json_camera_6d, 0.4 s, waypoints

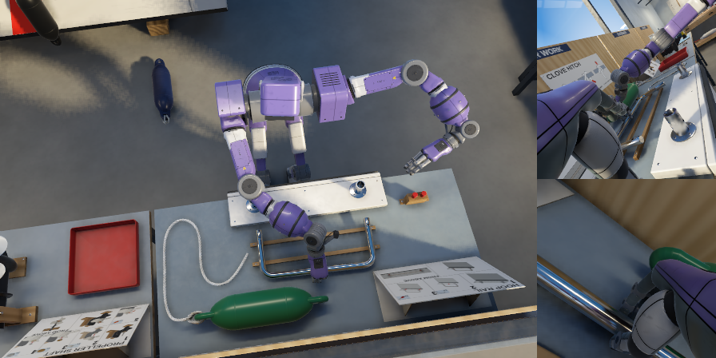R 201 362 1639, 2 34 94, 14 93 -34, 18, tips 16 26 125, 21 59 125, 4 59 125, -12 60 121. L 574 -59 1624, -39 57 72, 74 -26 62, 96, tips 15 12 123, 21 -106 124, 4 -106 125, -13 -107 122. Base. Camera 1689, -3 -37 -93
{"right": {"position": [0.201, 0.362, 1.639], "rotation": [0.990, -0.138, 0.029, 0.139, 0.929, -0.343], "gripper": 0.018, "thumb": [0.016, 0.026, 0.125], "index": [0.021, 0.059, 0.125], "middle": [0.004, 0.059, 0.125], "ring": [-0.012, 0.060, 0.121]}, "left": {"position": [0.574, -0.059, 1.624], "rotation": [-0.543, -0.776, 0.321, 0.741, -0.263, 0.618], "gripper": 0.096, "thumb": [0.015, 0.012, 0.123], "index": [0.021, -0.106, 0.124], "middle": [0.004, -0.106, 0.125], "ring": [-0.013, -0.107, 0.122]}, "base": [0.000, 0.000, 0.000]}

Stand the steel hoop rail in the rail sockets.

{"right": {"position": [0.194, 0.311, 1.589], "rotation": [0.990, -0.136, 0.025, 0.136, 0.930, -0.340], "gripper": 0.000, "thumb": [0.021, 0.071, 0.102], "index": [0.019, 0.034, 0.114], "middle": [0.005, 0.046, 0.120], "ring": [-0.012, 0.056, 0.120]}, "left": {"position": [0.574, -0.060, 1.624], "rotation": [-0.543, -0.775, 0.322, 0.741, -0.263, 0.618], "gripper": 0.096, "thumb": [0.015, 0.012, 0.123], "index": [0.021, -0.106, 0.124], "middle": [0.004, -0.106, 0.125], "ring": [-0.013, -0.107, 0.122]}, "base": [0.000, 0.000, 0.000]}
